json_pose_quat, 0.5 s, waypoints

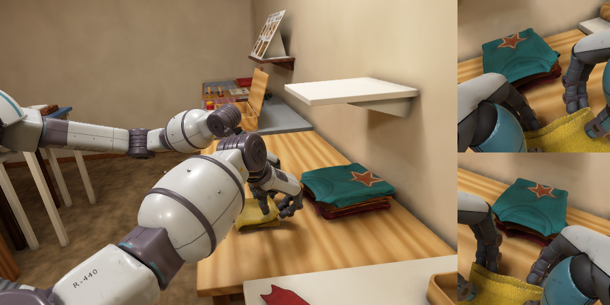R 899 19 48, -11 30 -95, 99 4 -10, 24, tips 21 36 153, 30 80 154, 6 80 154. L 889 109 46, -8 -31 -95, -99 -4 10, 25, tips 21 -35 153, 30 -81 154, 6 -81 154. Base. Camera 753 -588 493, 5 92 -40, 99 -9 -7
{"right": {"position": [0.899, 0.019, 0.048], "rotation": [0.145, -0.688, -0.707, -0.070], "gripper": 0.024, "thumb": [0.021, 0.036, 0.153], "index": [0.030, 0.080, 0.154], "middle": [0.006, 0.080, 0.154]}, "left": {"position": [0.889, 0.109, 0.046], "rotation": [0.144, 0.718, -0.677, 0.078], "gripper": 0.025, "thumb": [0.021, -0.035, 0.153], "index": [0.030, -0.081, 0.154], "middle": [0.006, -0.081, 0.154]}, "base": [0.000, 0.000, 0.000]}

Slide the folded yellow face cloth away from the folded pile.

{"right": {"position": [0.906, 0.018, 0.053], "rotation": [0.138, -0.687, -0.709, -0.080], "gripper": 0.049, "thumb": [0.021, 0.023, 0.153], "index": [0.030, 0.093, 0.154], "middle": [0.006, 0.093, 0.154]}, "left": {"position": [0.897, 0.109, 0.052], "rotation": [0.134, 0.716, -0.679, 0.092], "gripper": 0.050, "thumb": [0.021, -0.023, 0.153], "index": [0.030, -0.093, 0.155], "middle": [0.006, -0.094, 0.154]}}
